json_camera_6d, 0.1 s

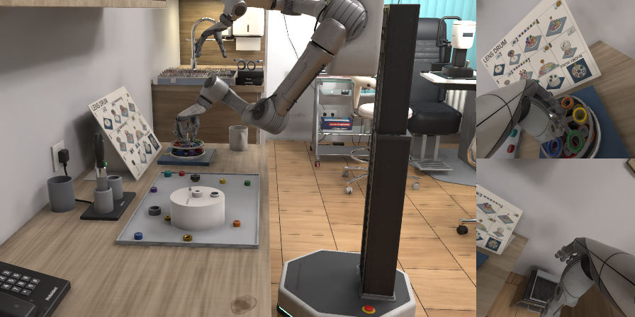R -119 -456 2110, -1 95 30, -96 -9 25, 104, tips 9 -10 133, 25 112 135, 7 113 135, -11 113 131. L -202 -77 1893, -2 96 29, 98 -4 21, 18, tips 15 -31 134, 26 -65 136, 7 -65 136, -11 -47 60. Base. Camera 574, 1 -95 -30
{"right": {"position": [-0.119, -0.456, 2.110], "rotation": [-0.268, 0.285, -0.921, -0.963, -0.088, 0.253], "gripper": 0.104, "thumb": [0.009, -0.010, 0.133], "index": [0.025, 0.112, 0.135], "middle": [0.007, 0.113, 0.135], "ring": [-0.011, 0.113, 0.131]}, "left": {"position": [-0.202, -0.077, 1.893], "rotation": [-0.216, -0.290, 0.932, 0.976, -0.042, 0.213], "gripper": 0.018, "thumb": [0.015, -0.031, 0.134], "index": [0.026, -0.065, 0.136], "middle": [0.007, -0.065, 0.136], "ring": [-0.011, -0.047, 0.060]}, "base": [0.000, 0.000, 0.000]}

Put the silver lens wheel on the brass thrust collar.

{"right": {"position": [-0.119, -0.456, 2.110], "rotation": [-0.268, 0.286, -0.920, -0.963, -0.088, 0.253], "gripper": 0.104, "thumb": [0.009, -0.010, 0.133], "index": [0.025, 0.112, 0.135], "middle": [0.007, 0.113, 0.135], "ring": [-0.011, 0.113, 0.131]}, "left": {"position": [-0.202, -0.077, 1.893], "rotation": [-0.215, -0.292, 0.932, 0.976, -0.041, 0.213], "gripper": 0.019, "thumb": [0.015, -0.030, 0.134], "index": [0.026, -0.066, 0.136], "middle": [0.007, -0.066, 0.135], "ring": [-0.011, -0.047, 0.060]}, "base": [0.000, 0.000, 0.000]}
